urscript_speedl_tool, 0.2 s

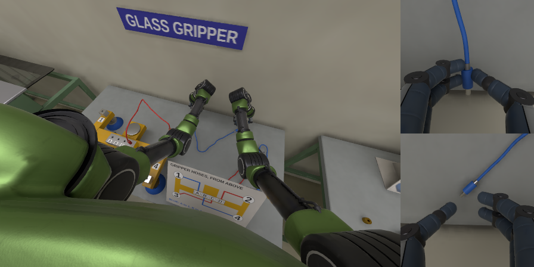R 263 720 481, 1 100 0, -98 1 20, 28, tips 0 -23 145, 12 22 146, -12 22 146. L -27 745 605, 1 100 0, -92 1 38, 7, tips 0 13 144, 12 -11 146, -12 -12 146. Base. Camera 1620, 0 87 49, 100 0 0

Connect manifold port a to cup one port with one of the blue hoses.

speedl(in_tool([0.003, 0.024, 0.001, 0.00, 0.00, 0.00]), a=5) # right
rq_move(198) # right
set_thumb([0.000, 0.000, 0.000]) # right
set_index([0.000, 0.000, 0.000]) # right
set_middle([0.000, 0.000, 0.000]) # right
speedl(in_tool([0.003, 0.000, 0.003, 0.00, 0.00, 0.00]), a=5) # left
rq_move(255) # left
set_thumb([0.000, 0.000, 0.000]) # left
set_index([0.000, 0.000, 0.000]) # left
set_middle([0.000, 0.000, 0.000]) # left
set_base([0.000, 0.000, 0.00])
